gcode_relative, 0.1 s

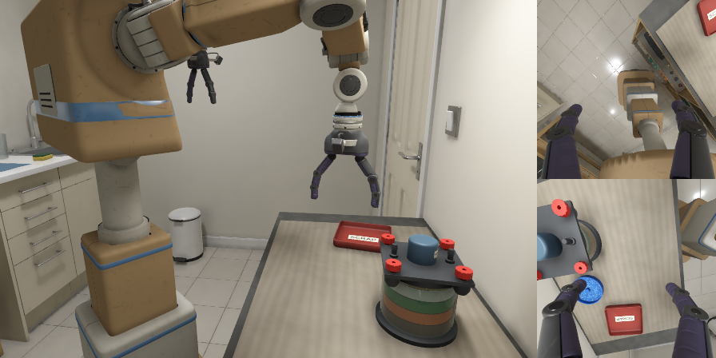R 332 -453 240, 0 0 -100, -37 93 1, 117, tips 0 -67 147, 0 66 147. L 327 118 444, 0 0 -100, 0 -100 0, 126, tips 0 75 146, 0 -74 147. Base. Camera -256 -869 467, 64 72 -25, 75 -67 -2

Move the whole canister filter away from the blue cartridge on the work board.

T1 G91 G1 X3.0 Y-22.3 Z-1.0 A0.2 B-0.1 C-10.1 S100.7
T1 M100 (thumb) 0.0 3.4 -0.9
T1 M100 (index) 0.0 -5.4 -0.5
T2 G91 G1 X-0.2 Y-0.3 Z0.1
